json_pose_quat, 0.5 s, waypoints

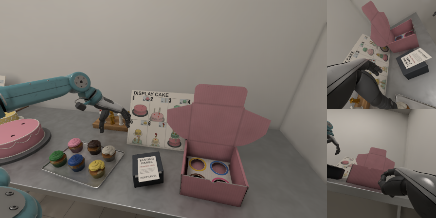R 384 -11 867, 42 75 -51, 69 10 71, 0, tips 33 78 95, 29 110 121, 5 40 64. L 405 538 1053, -5 1 -100, -93 37 5, 88, tips 15 5 124, 21 -99 125, 4 -98 125. Base. Head 39 28. Camera 133 57 1408, 69 56 -46, 63 -77 0
{"right": {"position": [0.384, -0.011, 0.867], "rotation": [0.020, -0.454, -0.742, -0.493], "gripper": 0.000, "thumb": [0.033, 0.078, 0.095], "index": [0.029, 0.110, 0.121], "middle": [0.005, 0.040, 0.064]}, "left": {"position": [0.405, 0.538, 1.053], "rotation": [0.017, 0.559, -0.829, -0.020], "gripper": 0.088, "thumb": [0.015, 0.005, 0.124], "index": [0.021, -0.099, 0.125], "middle": [0.004, -0.098, 0.125]}, "base": [0.000, 0.000, 0.000], "head": [0.685, 0.483]}

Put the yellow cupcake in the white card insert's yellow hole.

{"right": {"position": [0.384, -0.010, 0.867], "rotation": [0.021, -0.454, -0.742, -0.493], "index": [0.030, 0.111, 0.121]}, "left": {"position": [0.381, 0.545, 1.032], "rotation": [0.010, 0.528, -0.849, -0.028], "gripper": 0.080, "thumb": [0.015, -0.001, 0.124], "index": [0.021, -0.095, 0.125], "middle": [0.004, -0.095, 0.125]}, "head": [0.679, 0.484]}
